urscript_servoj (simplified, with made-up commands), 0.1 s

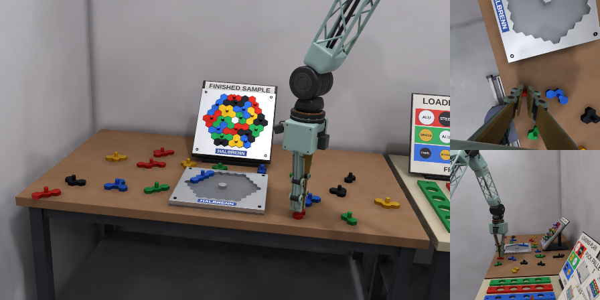R joints -56 34 121 0 25 -11, 385 529 40, 0 0 -100, 92 -38 0, 11. Torso joints 94. Base. Camera -828 617 609, 94 10 -34, 12 -99 5
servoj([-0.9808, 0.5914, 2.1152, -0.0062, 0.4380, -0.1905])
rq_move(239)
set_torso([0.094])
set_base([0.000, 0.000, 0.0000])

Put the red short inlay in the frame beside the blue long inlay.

servoj([-0.9809, 0.5705, 2.1109, -0.0061, 0.4625, -0.1906])
rq_move(255)
set_base([0.000, 0.000, -0.0001])
